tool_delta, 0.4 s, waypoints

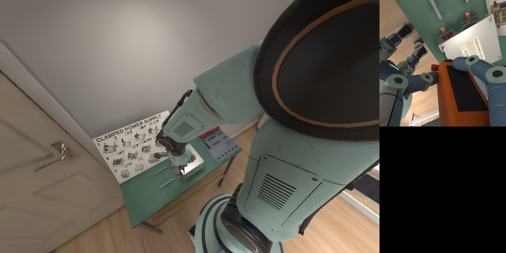R -28 548 277, 11 99 11, 42 -15 89, 32, tips 0 -13 143, 34 5 144, -15 20 146. Base. Camera 769, 0 73 68, 100 0 0

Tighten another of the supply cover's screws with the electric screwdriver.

R500499507500500500485t500522486i458489479m532471473
